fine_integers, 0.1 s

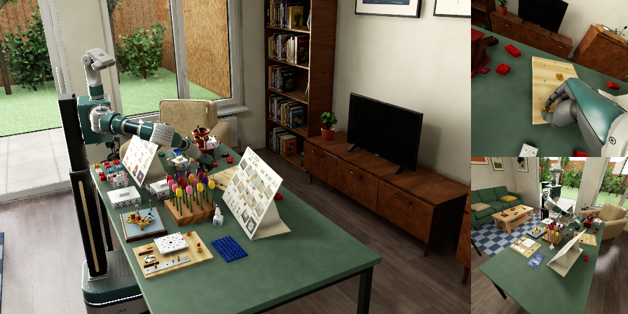R 572 -96 824, 2 27 -96, 100 -5 1, 3, tips 15 33 124, 16 58 125, 6 44 67, -10 41 60, -22 41 53. Base. Camera 114 -2205 1787, 27 89 -38, 95 -30 -4
57197,-9615,82418,-21318,-20313,-3070,297,1512,3306,12445,1602,5812,12512,629,4394,6666,-994,4070,5991,-2161,4079,5342,0,0,0

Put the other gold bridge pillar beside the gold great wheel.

57301,-9639,86691,-21314,-20314,-3070,19,1575,3875,12280,1608,5304,12400,622,4382,6624,-993,4161,5897,-2131,4088,5309,13,2,2
